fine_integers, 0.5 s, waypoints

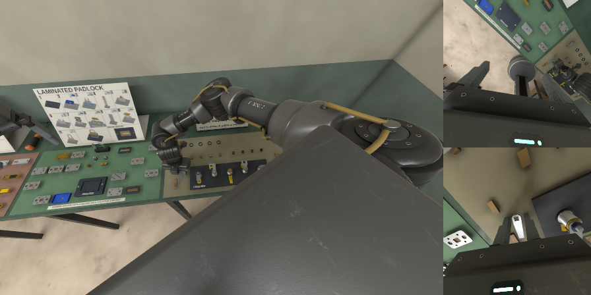R 480 -67 12, 0 0 -100, -66 -75 0, 28. L 549 228 406, 0 0 -100, 0 -100 0, 110. Head -36 58. Camera 106 -40 745, 43 -31 -85, -58 -81 0
47994,-6735,1201,29392,-11076,13,2801,54929,22834,40636,31415,-3,-14,11000,-6237,10070

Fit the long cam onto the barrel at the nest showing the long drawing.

48021,-6724,1985,29399,-11089,27,906,54933,22826,40637,31416,25,-16,11000,-6222,10068
